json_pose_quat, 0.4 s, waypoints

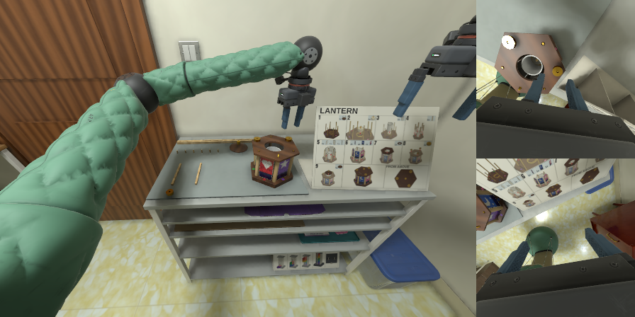R 561 -356 320, 0 0 -100, 0 -100 0, 110. L 708 -88 211, 0 0 -100, 48 -87 0, 42. Base. Camera 148 10 446, 80 14 -59, 16 -99 0
{"right": {"position": [0.561, -0.356, 0.320], "rotation": [0.000, 1.000, 0.000, -0.001], "gripper": 0.110}, "left": {"position": [0.708, -0.088, 0.211], "rotation": [0.002, -0.968, -0.250, 0.000], "gripper": 0.042}, "base": [0.000, 0.000, 0.000]}

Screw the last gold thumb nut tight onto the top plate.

{"right": {"position": [0.561, -0.355, 0.321]}, "left": {"position": [0.662, -0.001, 0.197], "rotation": [-0.001, -0.926, -0.377, 0.000]}}
